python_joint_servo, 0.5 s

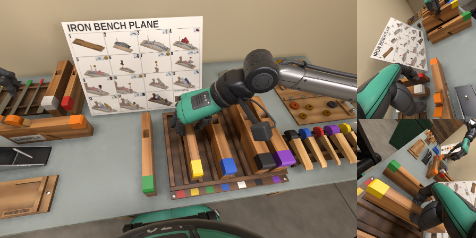R joints 68 65 -70 136 85 -56 -26, 341 -76 906, 12 1 -99, 2 100 1, 17, tips 15 30 124, 24 62 125, 7 63 125, -10 43 56, -22 41 51. L joints 40 72 -17 88 107 -88 -63, 467 401 969, 1 0 -100, -34 94 0, 51, tips 15 -14 124, 23 -79 125, 6 -80 125, -10 -40 66, -21 -39 59. Torso joints 237. Base. Camera 133 -11 1276, 55 -9 -83, -14 -99 2
right.servo_j([1.179, 1.141, -1.227, 2.371, 1.480, -0.979, -0.446])
right.gripper.move(0.017)
right.move_thumb(0.015, 0.030, 0.124)
right.move_index(0.024, 0.062, 0.125)
right.move_middle(0.007, 0.063, 0.125)
right.move_ring(-0.010, 0.043, 0.056)
right.move_little(-0.022, 0.041, 0.051)
left.servo_j([0.691, 1.259, -0.301, 1.538, 1.875, -1.539, -1.093])
left.gripper.move(0.051)
left.move_thumb(0.015, -0.014, 0.124)
left.move_index(0.023, -0.079, 0.125)
left.move_middle(0.006, -0.080, 0.125)
left.move_ring(-0.010, -0.040, 0.066)
left.move_little(-0.021, -0.039, 0.059)
torso.move(0.237)
base.move(0.000, 0.000, 0.000)

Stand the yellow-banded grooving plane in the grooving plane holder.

right.servo_j([1.162, 1.137, -1.240, 2.366, 1.453, -0.964, -0.438])
right.gripper.move(0.003)
right.move_thumb(0.019, 0.055, 0.115)
right.move_index(0.022, 0.051, 0.121)
right.move_middle(0.006, 0.049, 0.118)
right.move_ring(-0.010, 0.044, 0.056)
right.move_little(-0.021, 0.041, 0.051)
left.servo_j([0.690, 1.260, -0.300, 1.539, 1.876, -1.538, -1.093])
left.move_index(0.023, -0.080, 0.125)
